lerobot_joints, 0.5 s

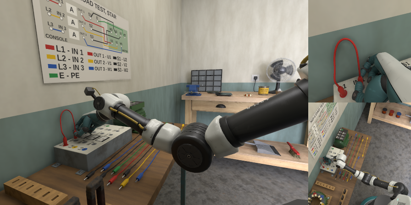R joints 55 10 64 18 -57 44, 770 -268 83, 41 56 -72, 82 -57 3, 3, tips 18 35 105, 19 61 107, 6 45 64, -10 43 57, -22 42 52. Torso joints 246. Base. Camera 258 130 306, 39 -91 -17, -92 -39 -2
{"j1.pos": 55.1, "j2.pos": 9.6, "j3.pos": 64.3, "j4.pos": 18.4, "j5.pos": -57.4, "j6.pos": 43.8, "grip.pos": 3, "thumb_x.pos": 18.1, "thumb_y.pos": 34.9, "thumb_z.pos": 105.0, "index_x.pos": 18.9, "index_y.pos": 60.7, "index_z.pos": 107.2, "middle_x.pos": 6.4, "middle_y.pos": 45.1, "middle_z.pos": 64.0, "ring_x.pos": -9.8, "ring_y.pos": 42.7, "ring_z.pos": 57.0, "little_x.pos": -22.0, "little_y.pos": 41.7, "little_z.pos": 51.6, "t1.pos": 245.6, "forward.pos": 0.0, "left.pos": 0.0, "turn_left.pos": 0.0}

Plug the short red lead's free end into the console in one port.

{"j1.pos": 56.0, "j2.pos": 9.6, "j3.pos": 65.4, "j4.pos": 18.2, "j5.pos": -59.3, "j6.pos": 44.3, "grip.pos": 0, "thumb_x.pos": 17.9, "thumb_y.pos": 34.0, "thumb_z.pos": 107.0, "index_x.pos": 18.9, "index_y.pos": 54.5, "index_z.pos": 107.8, "middle_x.pos": 6.4, "middle_y.pos": 43.1, "middle_z.pos": 74.0, "ring_x.pos": -9.8, "ring_y.pos": 40.7, "ring_z.pos": 66.0, "little_x.pos": -21.0, "little_y.pos": 38.8, "little_z.pos": 59.6, "t1.pos": 245.7, "forward.pos": 0.0, "left.pos": 0.2, "turn_left.pos": 0.0}
